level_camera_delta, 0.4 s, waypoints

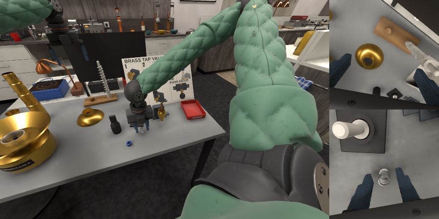R -108 449 402, 0 100 0, 95 0 32, 40. L -453 194 628, 0 100 0, 77 0 64, 110. Camera 476, 0 63 78, 100 0 0

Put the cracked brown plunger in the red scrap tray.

R508376506500500500500 L500500500
